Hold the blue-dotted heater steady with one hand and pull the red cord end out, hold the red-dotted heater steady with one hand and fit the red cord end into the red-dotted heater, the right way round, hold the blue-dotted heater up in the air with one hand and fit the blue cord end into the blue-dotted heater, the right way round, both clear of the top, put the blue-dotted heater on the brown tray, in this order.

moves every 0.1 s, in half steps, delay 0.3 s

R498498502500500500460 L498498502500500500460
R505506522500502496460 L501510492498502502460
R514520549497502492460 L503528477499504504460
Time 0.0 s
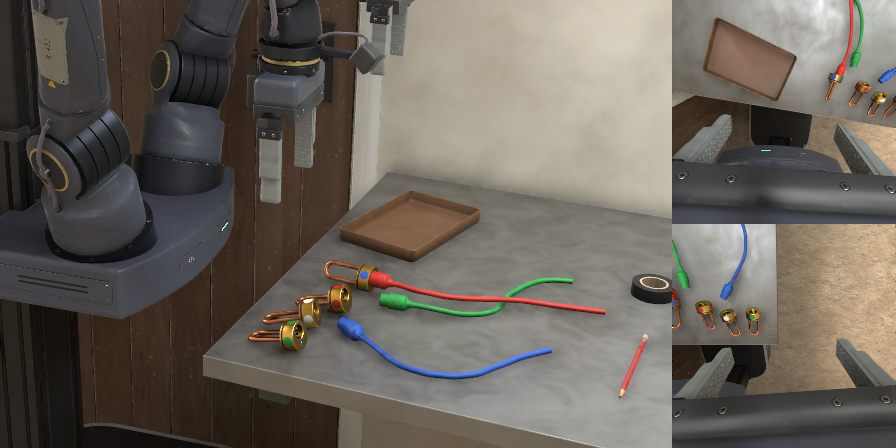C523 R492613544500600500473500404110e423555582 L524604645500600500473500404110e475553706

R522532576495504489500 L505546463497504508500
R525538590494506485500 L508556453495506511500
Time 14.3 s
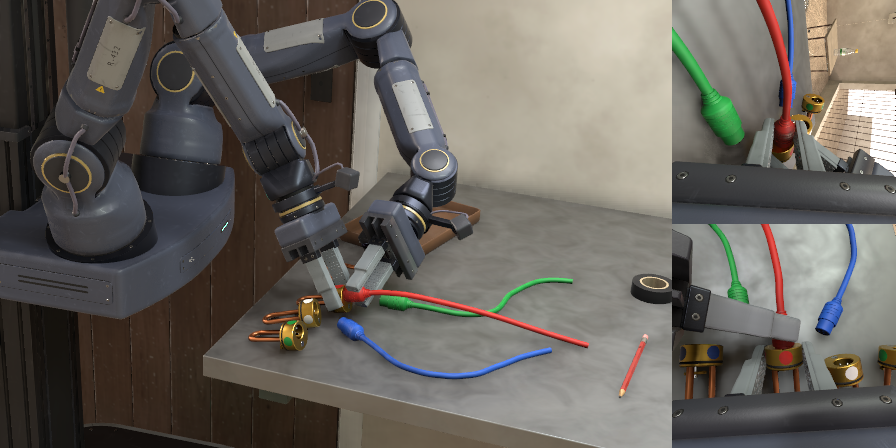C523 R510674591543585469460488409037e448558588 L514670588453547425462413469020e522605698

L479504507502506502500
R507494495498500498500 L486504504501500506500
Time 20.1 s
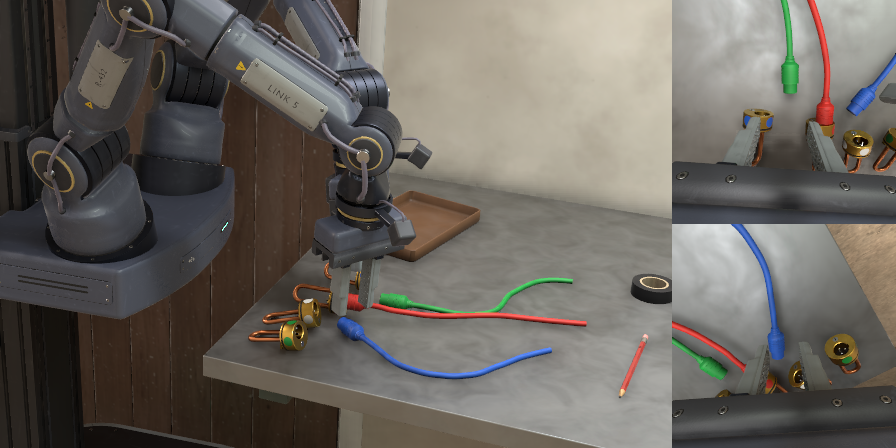C523 R513665570495599510418502443031e449566575 L517665603512598487460493408049e477567671

hold
L498500502
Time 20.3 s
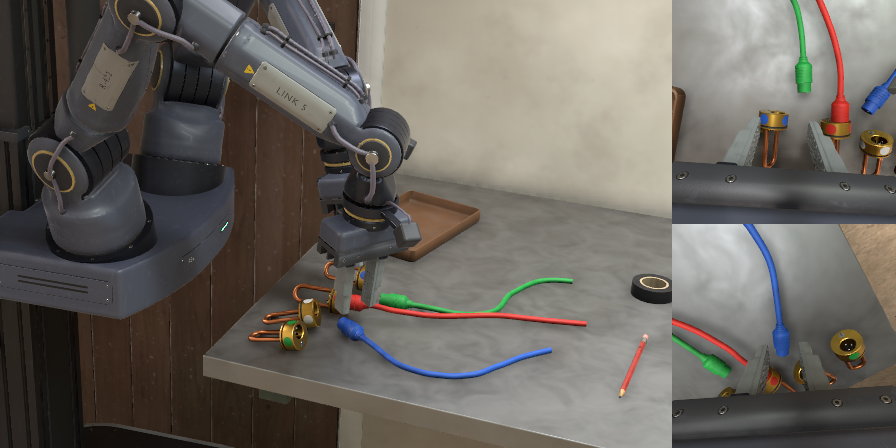C523 R514666572492599511418500443031e451567575 L517665608524596487458498409049e471564672

hold
R498506502 L498508502502500502500
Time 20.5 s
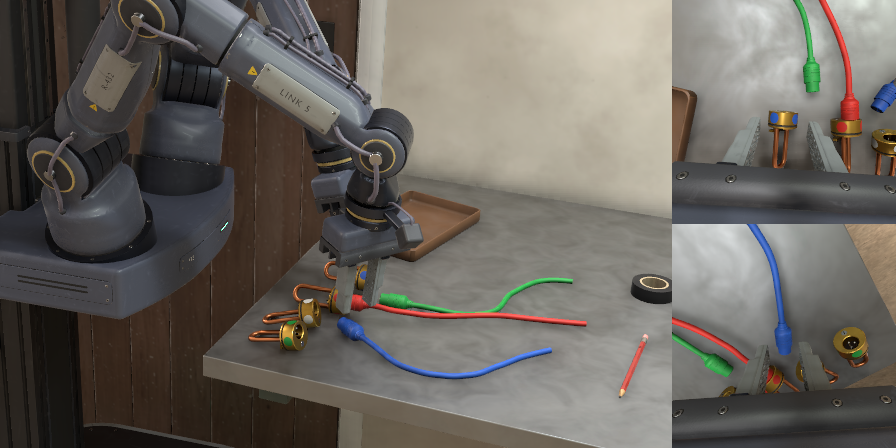C523 R514666573491599512417500444031e452568575 L517665610529595486456500410049e469562673

R498522502 L502524500502500504500
R498536502 L504536500503500506500
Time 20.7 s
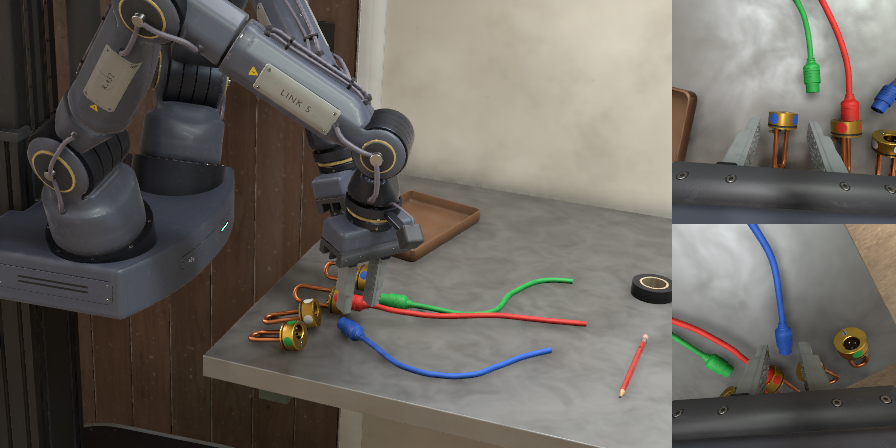C523 R514666573491599512417500444031e452568575 L518665610528595486456500410049e469562673

R499540504 L506542499501500506500
R497538504 L504538500500500504500
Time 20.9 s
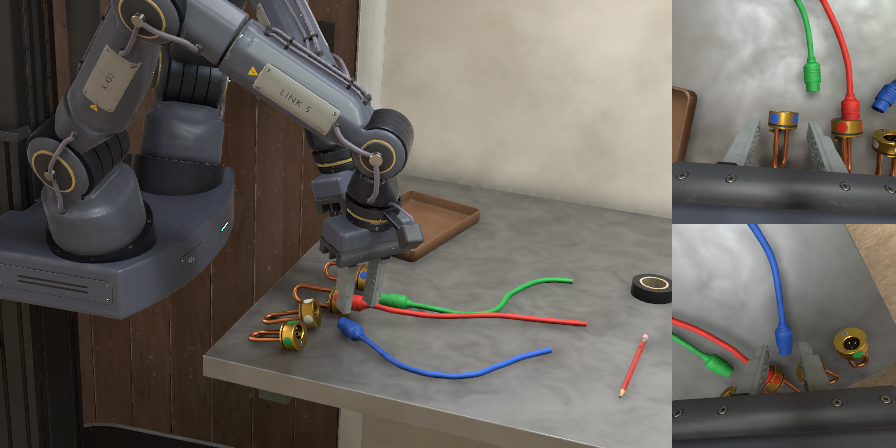C523 R514666573492599512417500444031e452568575 L517666610528595486456500410049e469563672

R497530504 L502530500
R498516502 L502518502
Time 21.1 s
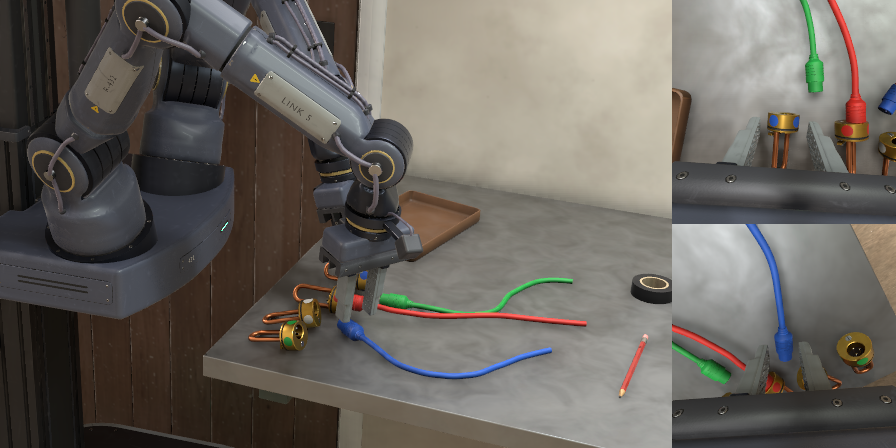C523 R514670573492599512417500444031e454569574 L518670610526596488456500410049e471565670

R498506502
hold
